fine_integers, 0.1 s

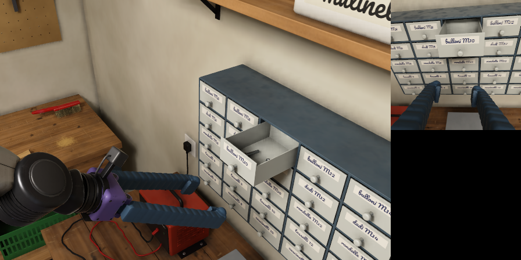R 669 -23 1454, 80 11 -59, 0 -98 -18, 76. Camera 306 -532 2069, 47 68 -56, 83 -56 0
66873,-2325,145417,-26601,1196,-13402,7649

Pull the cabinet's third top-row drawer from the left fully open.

66955,-2278,145319,-26622,1175,-13351,7649
